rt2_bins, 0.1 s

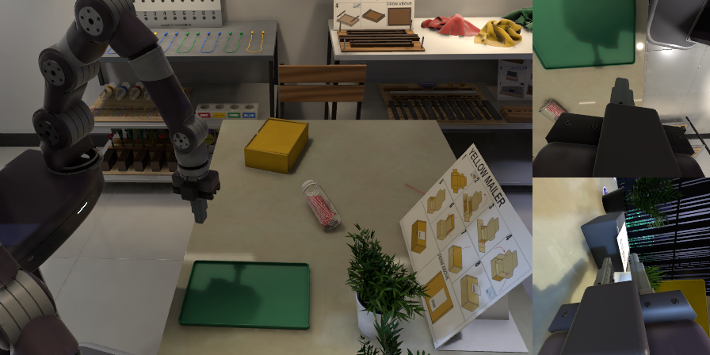R 642 -238 829, 92 36 -14, 13 4 99, 30. L 389 173 935, 0 0 -100, -100 2 0, 0. Base. Camera 805 -595 1628, -26 78 -57, 96 29 -3

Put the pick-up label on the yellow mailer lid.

0 136 131 128 128 128 128 174 128 128 128 128 128 128 254 128 128 128
